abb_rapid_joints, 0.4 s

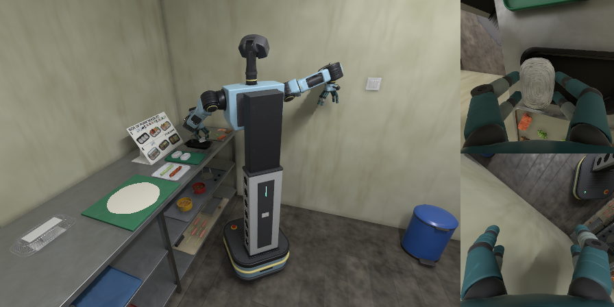R joints 47 125 -62 85 -66 83 55, 216 -672 1133, 0 0 -100, 0 100 0, 112, tips 19 -66 131, 19 66 131, -19 66 131, -19 -66 131. L joints 42 24 -34 65 -128 99 69, 522 225 884, -16 -18 -97, 60 76 -25, 49, tips 19 32 131, 19 -33 131, -19 -33 131, -19 32 131. Torso joints 790. Base. Camera -1133 483 1576, 86 -25 -45, -30 -95 -5
T_ROB_R: MoveAbsJ [47.0,124.7,-62.2,85.3,-66.3,83.0,55.0], vmax, fine, tool0;
T_ROB_R: g_MoveTo 111.7;
T_ROB_R: Set_thumb [18.6,-65.8,131.2];
T_ROB_R: Set_index [18.6,65.7,131.2];
T_ROB_R: Set_middle [-18.6,65.7,131.2];
T_ROB_R: Set_ring [-18.6,-65.7,131.2];
T_ROB_L: MoveAbsJ [41.8,24.5,-33.7,64.7,-128.1,99.0,69.0], vmax, fine, tool0;
T_ROB_L: g_MoveTo 49.2;
T_ROB_L: Set_thumb [18.6,32.4,130.6];
T_ROB_L: Set_index [18.6,-32.9,131.0];
T_ROB_L: Set_middle [-18.6,-32.9,131.1];
T_ROB_L: Set_ring [-18.6,32.5,131.1];
Set_torso [790.5];
Set_base [0.0,0.0,0.0];

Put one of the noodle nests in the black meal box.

T_ROB_R: MoveAbsJ [47.1,124.7,-62.2,85.4,-66.2,83.0,55.0], vmax, fine, tool0;
T_ROB_L: MoveAbsJ [44.9,20.7,-35.0,55.1,-128.8,94.8,65.4], vmax, fine, tool0;
T_ROB_L: g_MoveTo 34.3;
T_ROB_L: Set_thumb [18.6,23.0,129.1];
T_ROB_L: Set_index [18.6,-17.3,128.2];
T_ROB_L: Set_middle [-18.6,-17.3,128.2];
T_ROB_L: Set_ring [-18.6,17.0,128.2];
Set_base [0.1,-0.1,0.0];
